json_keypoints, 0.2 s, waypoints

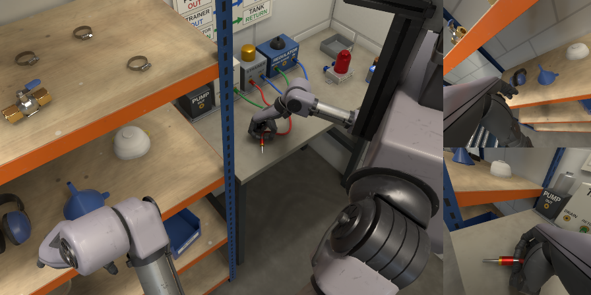R 403 -277 17, -11 33 -94, 99 7 -9, 0, tips 15 33 108, 21 53 109, 5 44 73, -11 40 65, -27 38 58. L 486 386 346, 0 0 -100, -100 0 0, 96, tips 15 12 123, 26 -105 124, 5 -106 125, -16 -106 122, -40 -102 103. Base. Camera 117 501 996, 31 -55 -78, -89 -46 -4
{"right": {"points": [416.2, -316.4, 129.8, 393.5, -278.0, 17.9, 413.3, -276.5, 16.2], "thumb": [15.4, 33.4, 108.2], "index": [21.4, 52.7, 109.4], "middle": [5.0, 43.9, 72.7], "ring": [-11.4, 40.4, 64.8], "little": [-27.2, 38.0, 58.4]}, "left": {"points": [486.5, 386.2, 466.5, 428.5, 386.3, 346.5, 544.5, 386.2, 346.5], "thumb": [15.0, 12.0, 123.1], "index": [25.9, -105.4, 124.4], "middle": [5.0, -106.2, 125.3], "ring": [-16.1, -106.3, 121.7], "little": [-39.7, -102.0, 103.2]}, "base": [0.0, 0.0, 0.000]}

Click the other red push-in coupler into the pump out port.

{"right": {"points": [418.3, -316.0, 163.0, 398.3, -275.8, 51.2, 418.1, -277.7, 48.8], "thumb": [16.4, 43.4, 104.2], "index": [20.4, 43.7, 104.4], "middle": [5.0, 43.9, 69.7], "ring": [-11.4, 40.4, 61.8], "little": [-27.1, 38.0, 56.5]}, "left": {"points": [486.6, 386.2, 466.6, 428.6, 386.3, 346.6, 544.6, 386.3, 346.7]}, "base": [0.1, 0.0, 0.000]}
